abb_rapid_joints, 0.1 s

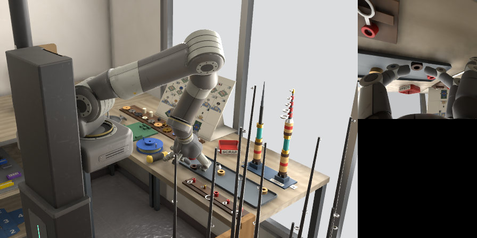R joints 63 59 46 139 -155 34 0, 490 -47 19, 44 14 -89, -17 98 7, 32, tips 0 -29 158, 30 123 159, 0 26 160, -30 125 157. Torso joints 794. Base. Camera -603 -1043 856, 65 65 -39, 71 -70 1
MoveAbsJ [63.2,59.5,46.4,139.0,-155.3,34.2,-0.3], vmax, fine, tool0;
g_MoveTo 31.7;
Set_thumb [0.0,-28.7,157.9];
Set_index [30.3,123.0,158.5];
Set_middle [0.0,26.2,160.3];
Set_ring [-30.3,124.8,157.0];
Set_torso [794.4];
Set_base [0.0,0.0,0.0];

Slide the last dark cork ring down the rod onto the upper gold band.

g_MoveTo 22.0;
Set_thumb [0.0,-24.3,157.9];
Set_index [30.3,125.8,155.8];
Set_middle [0.0,21.7,160.2];
Set_ring [-30.3,124.8,157.1];
